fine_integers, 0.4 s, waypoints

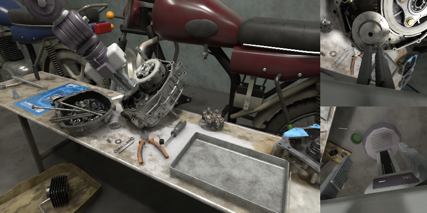R 306 43 493, 0 0 -100, 0 -100 0, 104. L 371 610 152, 59 10 -80, 79 -25 56, 9. Camera 288 14 406, 25 85 -47, 96 -29 0
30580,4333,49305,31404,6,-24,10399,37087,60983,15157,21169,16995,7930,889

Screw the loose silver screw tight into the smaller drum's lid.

30582,4334,49308,31399,18,-31,10400,37310,61004,15227,18578,19159,7191,2389
